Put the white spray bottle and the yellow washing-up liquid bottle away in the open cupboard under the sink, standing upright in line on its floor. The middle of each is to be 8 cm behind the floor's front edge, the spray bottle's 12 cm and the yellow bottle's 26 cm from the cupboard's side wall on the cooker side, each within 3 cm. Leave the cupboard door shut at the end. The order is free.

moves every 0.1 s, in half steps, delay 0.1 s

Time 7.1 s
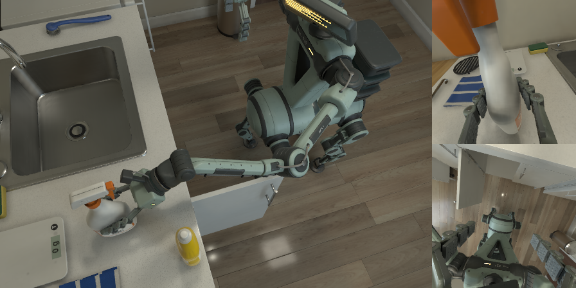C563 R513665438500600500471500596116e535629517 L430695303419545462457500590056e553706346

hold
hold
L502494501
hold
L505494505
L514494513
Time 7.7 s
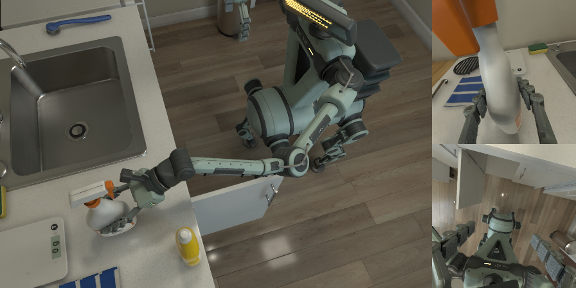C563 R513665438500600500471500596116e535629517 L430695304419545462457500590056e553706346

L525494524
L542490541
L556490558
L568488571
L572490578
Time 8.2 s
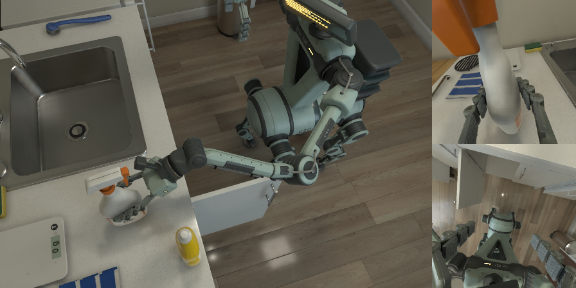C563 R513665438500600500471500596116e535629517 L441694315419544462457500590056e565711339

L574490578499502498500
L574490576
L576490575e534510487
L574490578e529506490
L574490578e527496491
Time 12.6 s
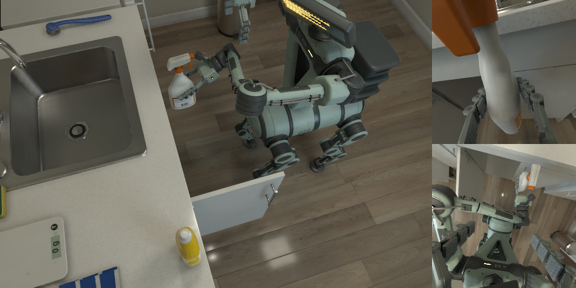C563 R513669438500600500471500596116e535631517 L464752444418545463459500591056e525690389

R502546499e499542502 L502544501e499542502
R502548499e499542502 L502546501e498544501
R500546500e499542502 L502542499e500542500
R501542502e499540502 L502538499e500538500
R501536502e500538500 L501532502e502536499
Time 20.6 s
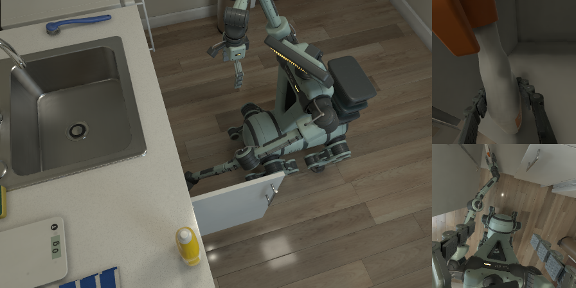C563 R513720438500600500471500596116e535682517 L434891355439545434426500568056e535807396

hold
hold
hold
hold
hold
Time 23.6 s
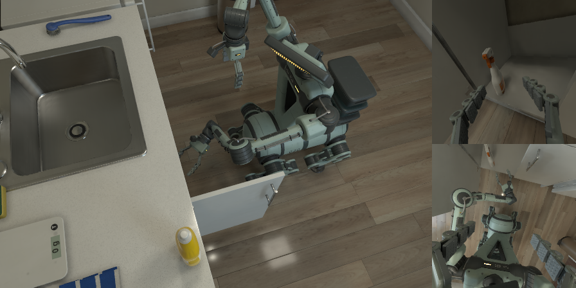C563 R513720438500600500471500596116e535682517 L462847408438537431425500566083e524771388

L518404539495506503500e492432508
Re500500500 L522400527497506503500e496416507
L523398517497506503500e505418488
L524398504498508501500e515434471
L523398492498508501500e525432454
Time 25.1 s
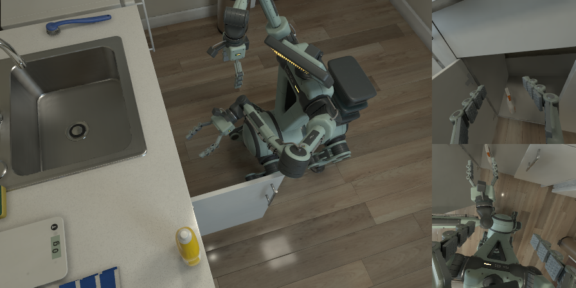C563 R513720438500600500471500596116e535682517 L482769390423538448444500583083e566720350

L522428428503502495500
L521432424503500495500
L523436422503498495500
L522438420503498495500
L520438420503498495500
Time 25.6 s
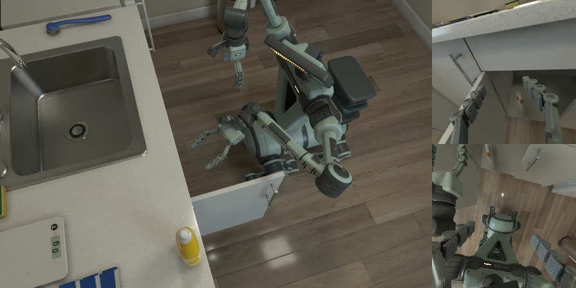C563 R513720438500600500471500596116e535682517 L488752371424543450445500584083e588723339

L520438418503498495500
L520436418503498495533e555518488
L519436421e546512494
L517434423501496498500
L517434421
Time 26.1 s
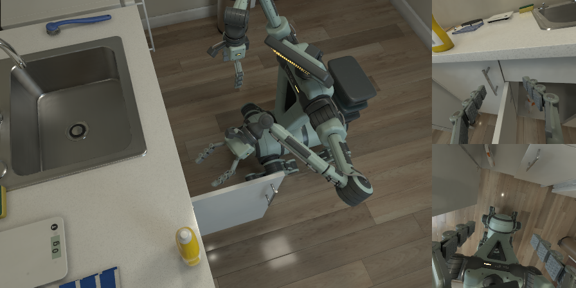C563 R513720438500600500471500596116e535682517 L494734349427547451444500583084e605729334

L517432421501496498500
L515430422501494498500
L513430424
L512428427500496500500
L512428427500494500500e494474510
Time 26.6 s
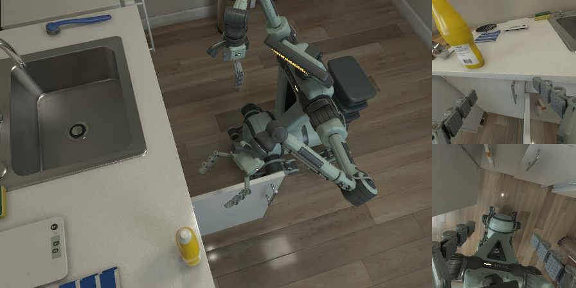C563 R513719438500600500471500596116e535682517 L498714327430550450442500581116e609730334

L512426427500494500500e491468513
L512428427500494500500e487468514
L509436433498494501500
L508444444498494501500
L506458461
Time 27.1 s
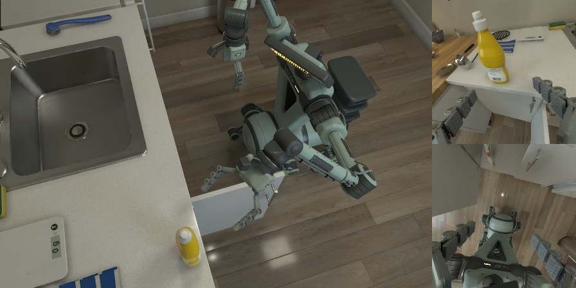C563 R513719438500600500471500596116e535682517 L501695307432552447438499579116e606722337

L502476477
L501490489498498501500
hold
hold
hold
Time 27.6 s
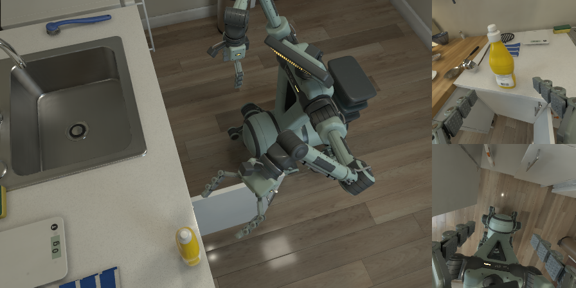C563 R513719438500600500471500596116e535682517 L502690303433551446437500578116e603718339

L492502492
L481504484
L466512474
L455516462
L447518454
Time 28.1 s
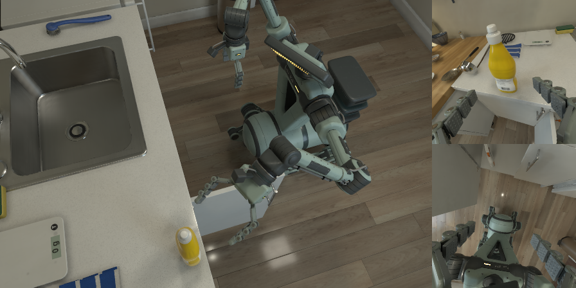C563 R513719438500600500471500596116e535682517 L495693297433552446437500578116e598718340

L442520451
L444520453498498501500
L451516457498498501460
L466510472499500502460
L479506485499500502460
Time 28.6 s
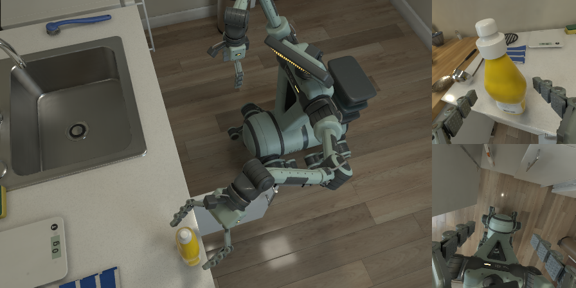C563 R513720438500600500471500596116e535682517 L481698285434552446437500577116e585717343

L492500492
hold
L500500500500500500460
L498500501500500500460
L498500501500500500470
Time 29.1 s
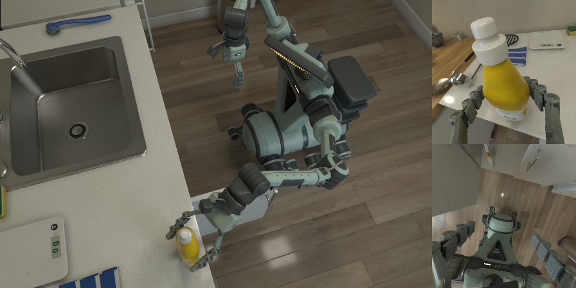C563 R513719438500600500471500596116e535682517 L480697284434551445436500577076e584717343

L499502498
hold
L499500498500500500490
L502490501500500500490
L508478506500500500490
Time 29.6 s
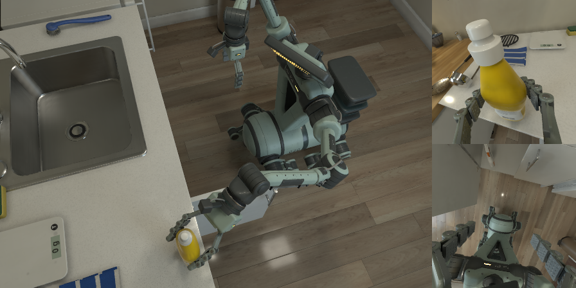C563 R513720438500600500471500596116e535682517 L480697284434551445436500577075e584716343

L511468512500500500500
L509466512
L506476507
hold
hold
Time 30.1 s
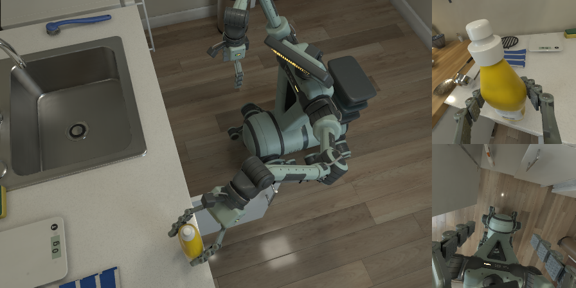C563 R513720438500600500471500596116e535682517 L482692285434552445436500577075e583713346

hold
hold
hold
hold
hold
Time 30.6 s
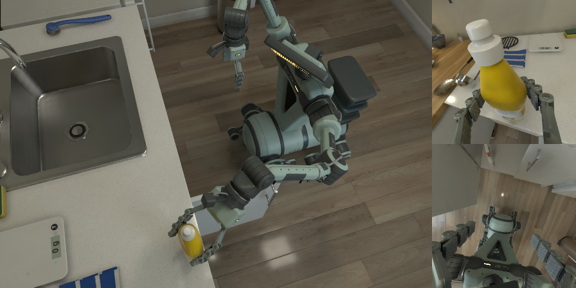C563 R513720438500600500471500596116e535682517 L482692285434551445436500577075e583714345

L502496501
hold
hold
L501496502
hold
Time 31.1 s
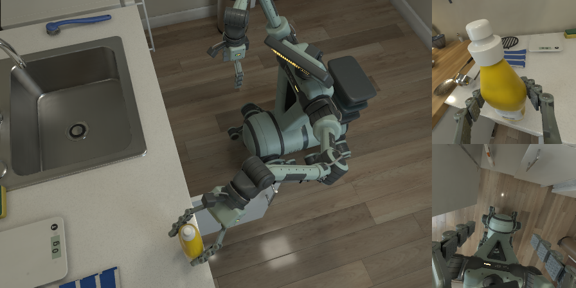C563 R513720438500600500471500596116e535682517 L482692285434551445436500577075e583714345

L501496504
L507496513
L519494524e529498492
L533492545e546500488
L544490567e556504485
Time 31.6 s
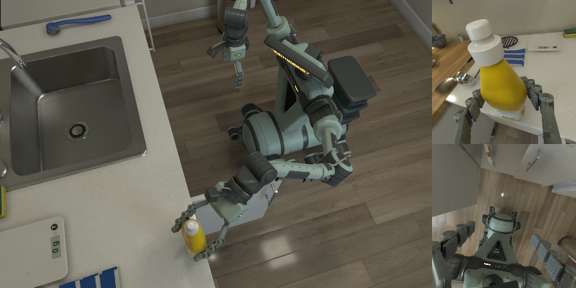C563 R513720438500600500471500596116e535682517 L484691289434551445436500577075e586714344

L554492581502500499500
L558494588
L555502593
L552512594
L543528594501498498500
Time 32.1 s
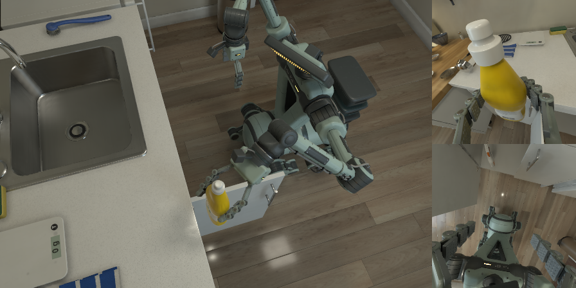C563 R513720438500600500471500596116e535682517 L500692315434551445436500577075e604717339

L535540592e515524488
L523554589e509524487
L515566581e510518491
L506574577
L498578573
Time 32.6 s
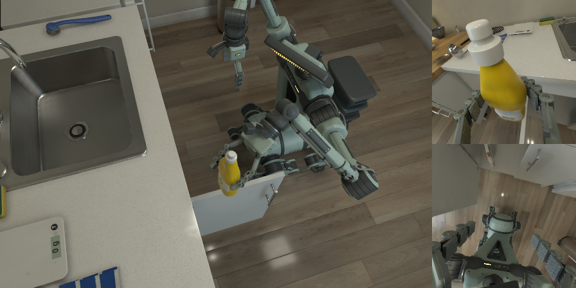C563 R513720438500600500471500596116e535682517 L506706337434551444435500576075e608722337

L495582569
L495582567
L493584568502500499500
L491584568e475490507
L491582567e471486508
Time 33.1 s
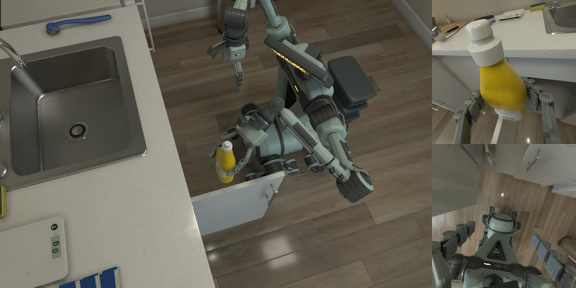C563 R513720438500600500471500596116e535682517 L504732358435551444435500576075e603724336

L491580567e464478513
L489582567501500498500e453472518
L486582566e442474522
L484584564e429478527
L481584563e419484531
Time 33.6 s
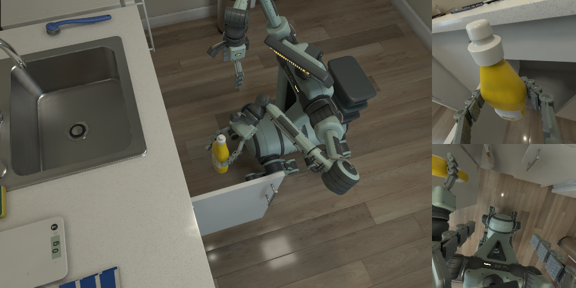C563 R513720438500600500471500596116e535682517 L500756377435551444435500576075e588718341

L477582564e409488538
L477582562500500500500e404494544
L476582560e400504551
L475582562e401514555
L475580562501500498500e404524558
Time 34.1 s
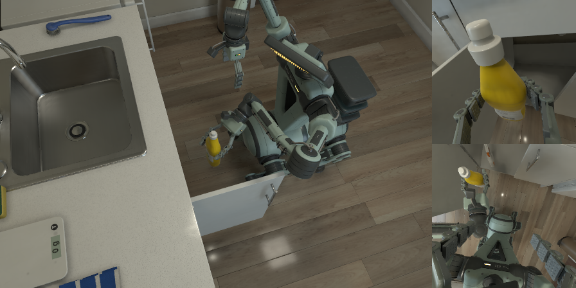C563 R513720438500600500471500596116e535682517 L494778392435551443434500575075e566717351

L474582560e409534561
L474582560502500499500e413540564
L474582560
L472584557
L468586550
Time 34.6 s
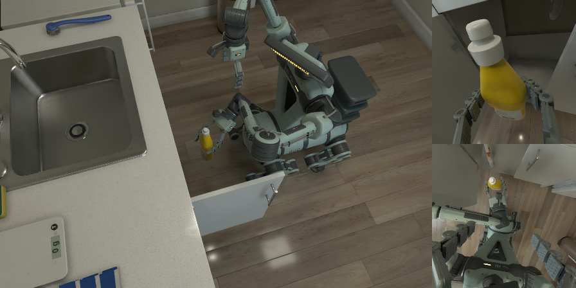C563 R513720438500600500471500596116e535682517 L486805411436551443433500575075e536730373

L463588539
L460590529
L455592516
L451592502500504500500
L447588489e489568505
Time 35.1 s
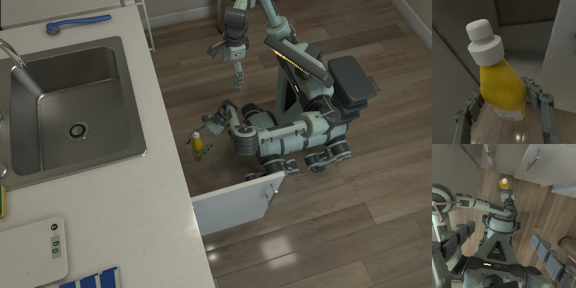C563 R513720438500600500471500596116e535682517 L475828418436551443434500575075e526745384

L445586479501504498500e495568497
L443584472501506498500
L443582465
L442580461500504500500
L438576460500504500500
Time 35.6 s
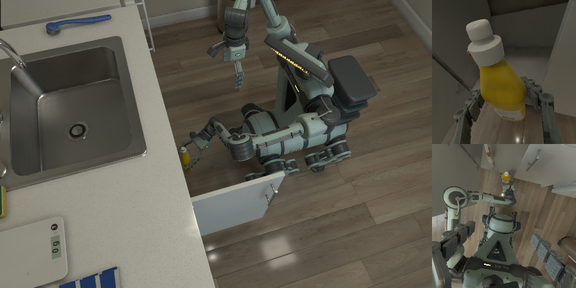C563 R513720438500600500471500596116e535682517 L459853412434551445436500577075e524763387

L433570458502506499500
L430562454501506498500
L425554449499506498500
L422546446500506500500
L424536446500506500500
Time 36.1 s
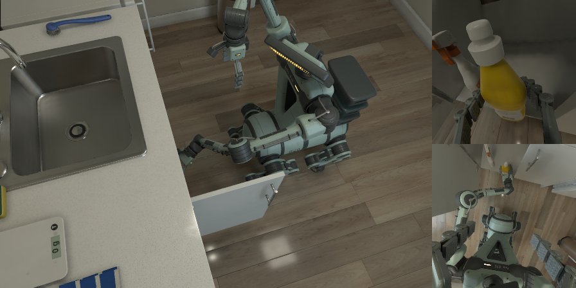C563 R513720438500600500471500596116e535682517 L439873400432552448440500580075e524779391

L429528450500506500500
L446528458
L463530470500504500500
L478530481
L488526487
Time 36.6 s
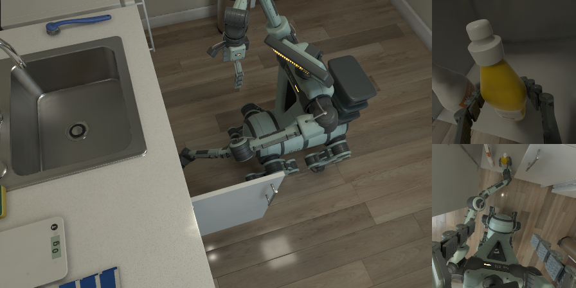C563 R513720438500600500471500596116e535682517 L424885390430552451443500582075e528796402

L496518493
L498510492
hold
hold
hold
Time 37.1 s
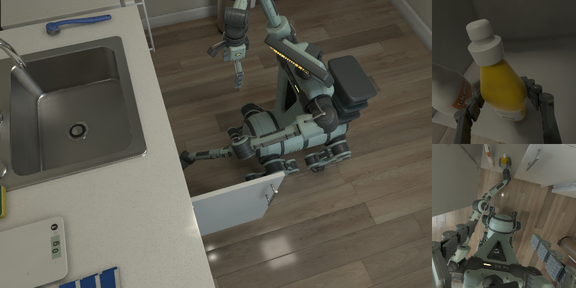C563 R513720438500600500471500596116e535682517 L423888390430552451443500582075e530801405

L499502496500500500526
hold
hold
hold
hold
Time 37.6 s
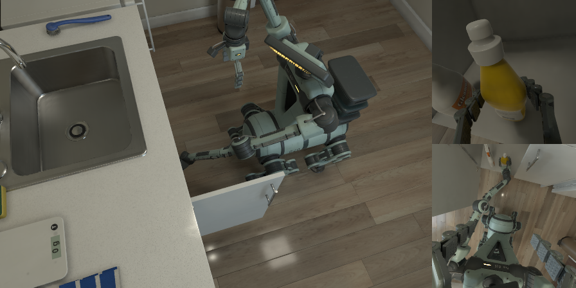C563 R513720438500600500471500596116e535682517 L423888389430552451443500582075e530801406

hold
L500502500500500500500
hold
L500498500
hold
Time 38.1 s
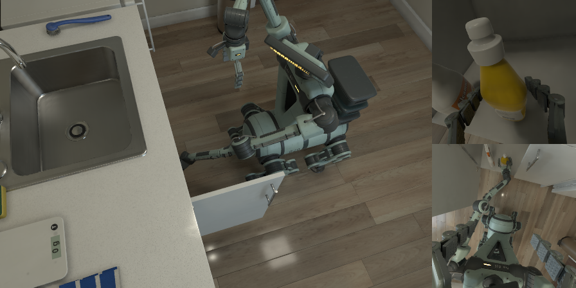C563 R513720438500600500471500596116e535682517 L423888389430552451443500582102e530801406

hold
hold
hold
hold
L510496506
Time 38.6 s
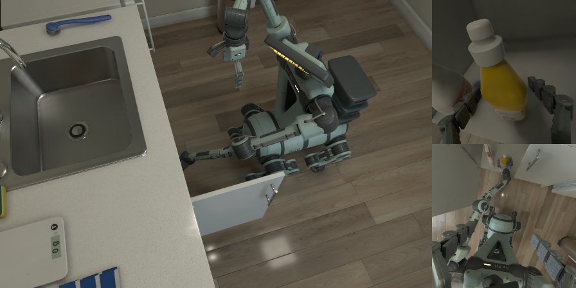C563 R513719438500600500471500596116e535682517 L423888389430552451443500582102e530801406

L521490515501498498500
L536480526503498495500
L553472536505498495500
L563466542505496495500
L569462542503494495500
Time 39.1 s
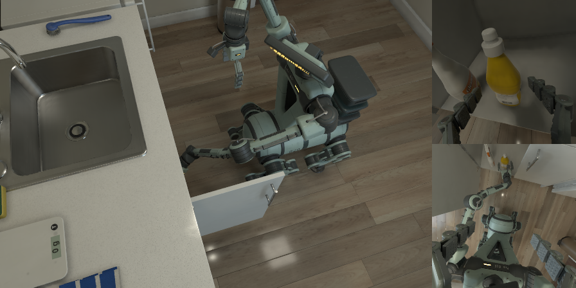C563 R513720438500600500471500596116e535682517 L435882397432555452442499581101e526787394

L574458538500490500500
L579452535499486502500
L584450536497484505500
L584446536497484505500
L582442538497486505500
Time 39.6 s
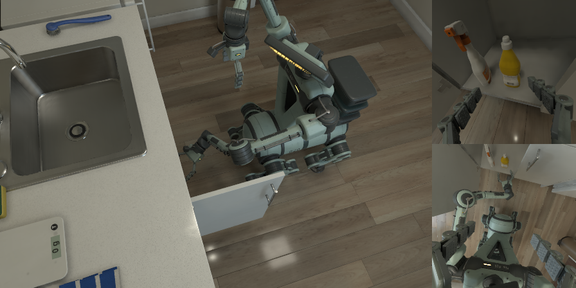C563 R513719438500600500471500596116e535682517 L455870407436554445434498575102e525778389

L574434538497488503500
L564426541499492502500
L556420541
L546414542
L536408542500502500500
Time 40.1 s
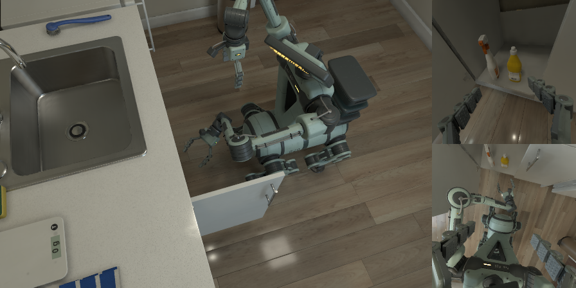C563 R513720438500600500471500596116e535682517 L475847419438552441430496571101e523764388

L525404541501506498500
L516402539503508497500
L513400534503510497500
L513398526503510495500
L517396510505512495500
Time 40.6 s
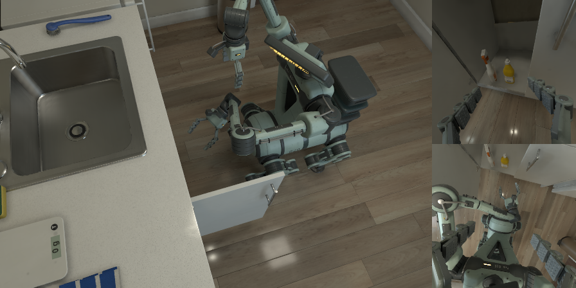C563 R513720438500600500471500596116e535682517 L480820429435556449436496577101e525746385

L521398492505514497460
L524404473503512497460
L527412454503512495460
L530424434505512495500
L531436422505510495500
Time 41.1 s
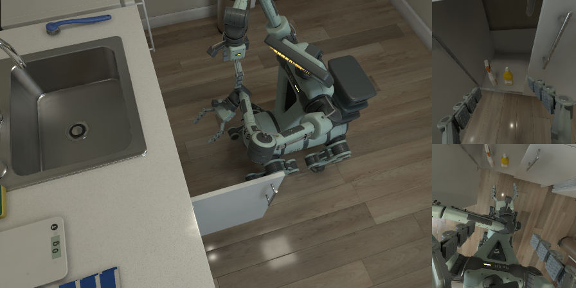C563 R513720438500600500471500596116e535682518 L487794419431561460446494584098e542729364

L532446415503508495460
L532452411501508496460
L532454409501508496460
L532454409503506495460
L532454409503506495460
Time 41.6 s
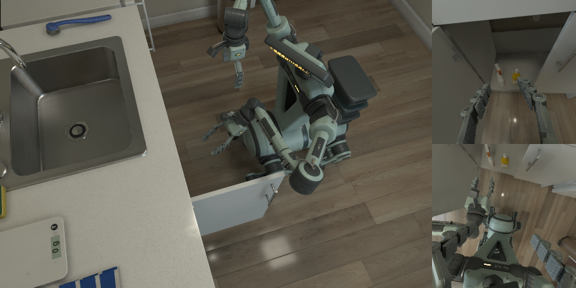C563 R513720438500600500471500596116e535682518 L496781397431564468453494588059e570728343

L530456409501508496460
L532456409501508496460
L532456409503506495470
L531456407501506496500
L530456409501508496500
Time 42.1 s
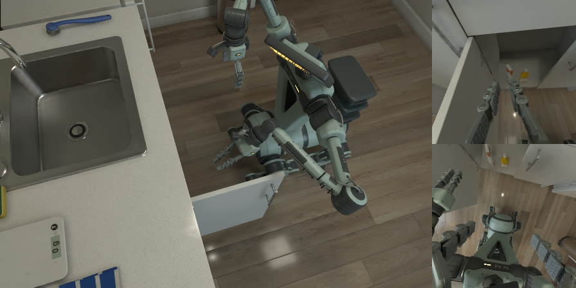C563 R513720438500600500471500596116e535682518 L506767369431568476461493592013e611744330

L532456409501508496500
L534460408501508496500
L537476412501508496500
L539496420501510496500
L543526435499512496500
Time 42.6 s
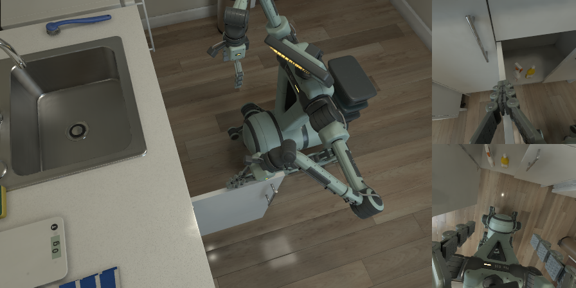C563 R513719438500600500471500596116e535682518 L515759347432571483468492594000e625755330

L543552451499510496500e556562518
L538566471499508498500e551562520
L532570488500508500500
L524556496499506498500
L514532498
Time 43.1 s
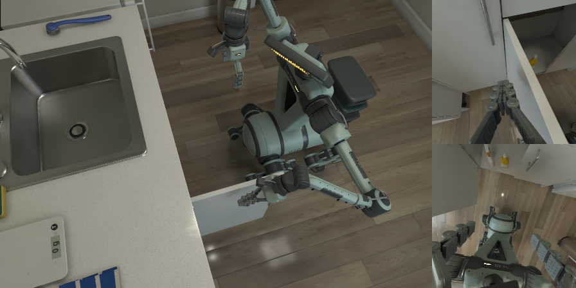C563 R513719438500600500471500596116e535682517 L526776337432572490478493597000e642772337

L506514500
L502504499500500500500
hold
hold
L495500514
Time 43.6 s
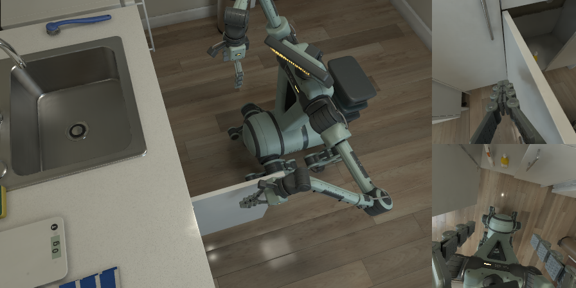C563 R513719438500600500471500596116e535682517 L526777337432572490478493597000e643773337

L491502527
L488502540
L485500552
L480498559
L475500569
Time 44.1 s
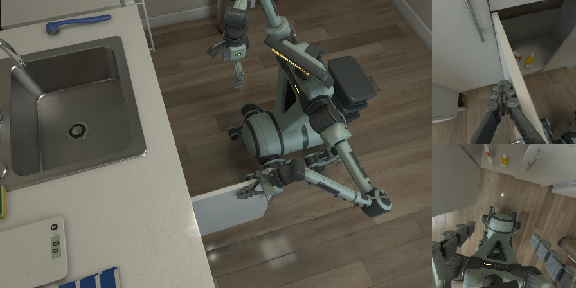C563 R513719438500600500471500596116e535682517 L523778347432573489477493597000e641770336

L469500572
L463500574
L455500572501502502500
L448500569
L443498565e417434491
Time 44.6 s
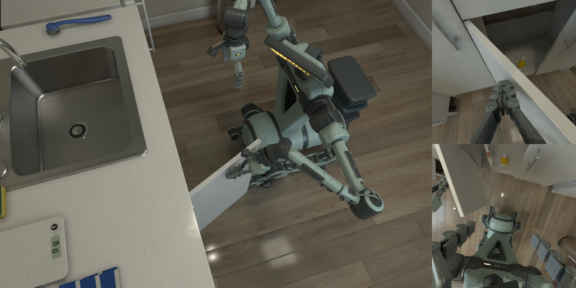C563 R513719438500600500471500596116e535682517 L513778367432572489478493597000e627758331

L439498559
L435498550
L429502545
L424498541
L422498535
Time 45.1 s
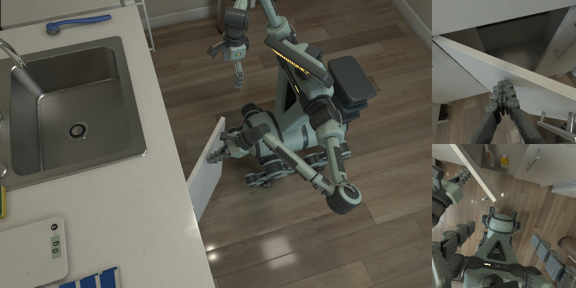C563 R513720438500600500471500596116e535682517 L492778383432572490478493597000e596739332

L424500524e429470521
L428500517e441476520
L437498510e451486517
L446498506501500502500e460492515
L454498500e470494512
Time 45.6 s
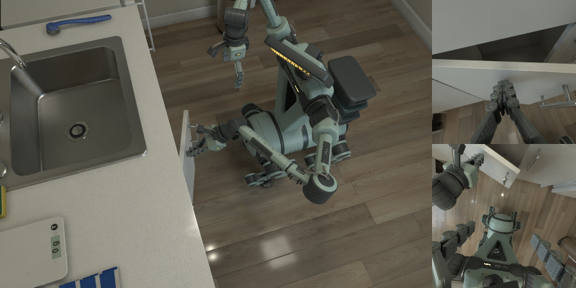C563 R513719438500600500471500596116e535682517 L474778388432572490478493597000e581733337

L460500498
L466500497
L470500497501500502500
L472498497
L472500497
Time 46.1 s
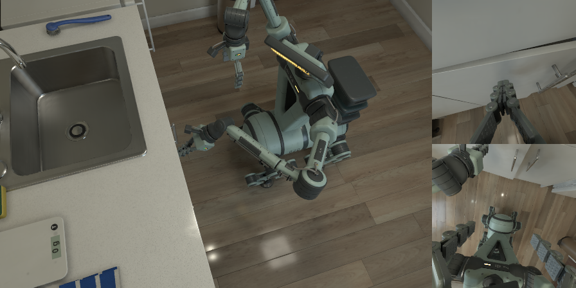C563 R513719438500600500471500596116e535682517 L464778388431572490478492597000e572732340

L474500496
L479498497
hold
L498500501
hold
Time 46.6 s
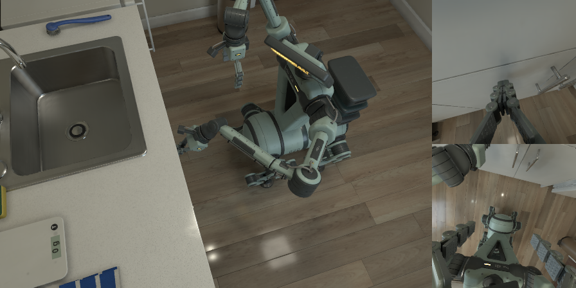C563 R513719438500600500471500596116e535682517 L459778387431572490478492597000e569732342

hold
hold
hold
L499502498
hold
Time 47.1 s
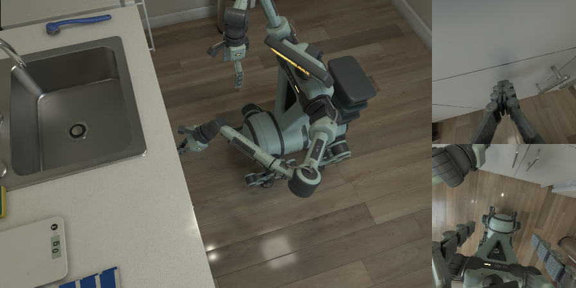C563 R513719438500600500471500596116e535682517 L459778387431572490478492597000e569732342

hold
hold
L507496502
L516490504500500500540
L531482508501500502540
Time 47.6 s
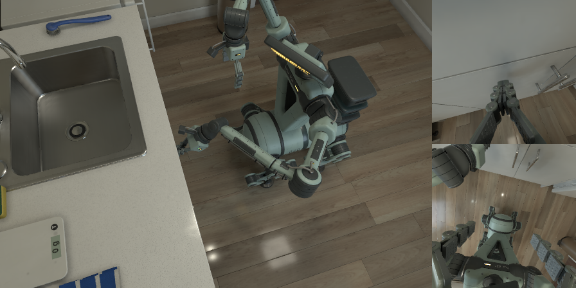C563 R513719438500600500471500596116e535682517 L461777388431572490478492597000e570732341

L545478515500500500540
L558470518500500500540e535486491
L565468520500502500540e541482491
L562468517500500500540
L552476515499500498540
